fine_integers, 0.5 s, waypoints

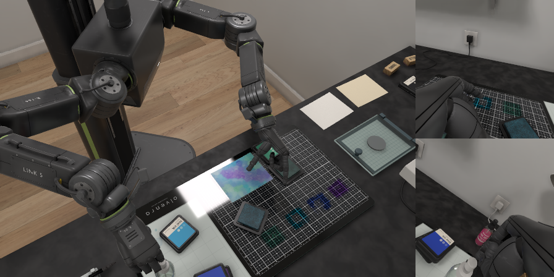R 329 -580 167, 24 1 -97, 70 -70 17, 0, tips 18 37 68, 15 40 104, 5 37 63, -8 34 56, -19 33 50. L 520 -292 97, -16 -72 -68, -98 22 0, 58, tips 13 8 104, 13 -87 104, 6 -37 63, -8 -34 55, -18 -33 50. Camera 473 -802 863, -13 60 -79, 98 21 0
32898,-57978,16664,27916,11823,3471,0,1791,3725,6760,1472,3978,10425,547,3683,6272,-825,3362,5564,-1894,3270,5004,51999,-29201,9661,15113,-18856,6579,5751,1315,816,10396,1305,-8699,10422,559,-3692,6255,-846,-3382,5510,-1836,-3298,4994

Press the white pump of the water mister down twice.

27440,-60652,22330,27915,11826,3492,0,1849,3733,6785,1461,4072,10446,545,3682,6262,-830,3371,5582,-1880,3282,5054,51933,-29089,9765,15111,-18854,6591,5723,1323,775,10445,1303,-8693,10457,560,-3694,6266,-849,-3383,5524,-1792,-3295,4939
